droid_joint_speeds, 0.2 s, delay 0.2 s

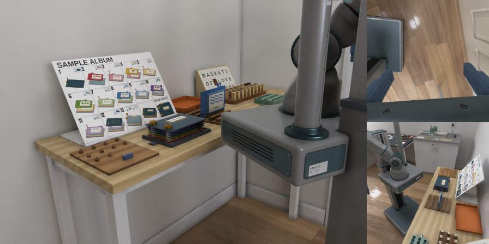R joints -46 -45 -89 119 -52 69 -31, 203 -384 232, -1 -6 -100, 19 -98 6, 110. Torso joints 510. Base. Camera -526 623 338, 88 -37 -29, -40 -92 -4

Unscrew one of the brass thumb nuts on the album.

[-0.02, 0.41, 0.25, 0.21, 0.16, -0.27, -0.19, 0.00, 0.005, 0.000, 0.000, 0.00]
